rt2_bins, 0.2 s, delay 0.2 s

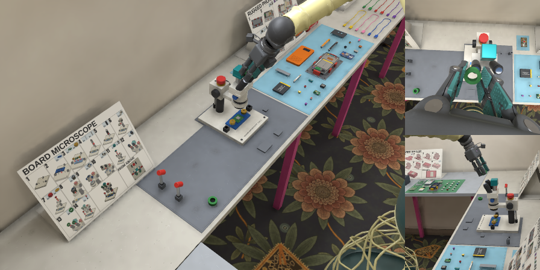R 731 -356 328, 37 -19 -91, -65 -75 -11, 32. Camera 677 793 1204, 13 -67 -73, -98 -20 0

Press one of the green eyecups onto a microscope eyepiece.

0 129 127 122 128 128 128 204
